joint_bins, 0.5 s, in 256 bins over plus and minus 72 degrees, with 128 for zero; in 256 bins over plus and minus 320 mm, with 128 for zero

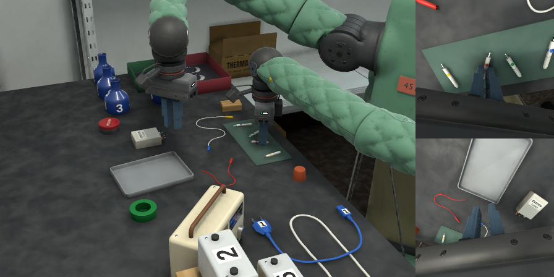R joints -11 113 14 119 110 -80 30, 592 -505 126, 0 0 -100, 5 -100 0, 15. L joints 89 -11 -86 108 90 -94 -128, 391 -359 16, 0 0 -100, -92 -40 0, 6. Torso joints 452. Camera 1475 85 693, -75 -42 -50, -48 87 -1

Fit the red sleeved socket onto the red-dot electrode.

123 129 129 141 124 135 130 34 121 144 143 134 136 135 136 0 128
